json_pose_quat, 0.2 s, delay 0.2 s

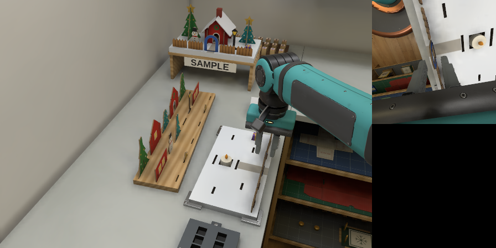R 354 -133 912, 0 0 -100, 87 50 0, 26. Camera -29 444 1497, 62 -51 -60, -64 -77 -1
{"arm": {"position": [0.354, -0.133, 0.912], "rotation": [0.001, 0.501, 0.866, 0.001], "gripper": 0.026}}

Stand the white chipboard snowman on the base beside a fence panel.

{"arm": {"position": [0.414, -0.097, 0.960], "rotation": [0.002, 0.491, 0.871, 0.000]}}
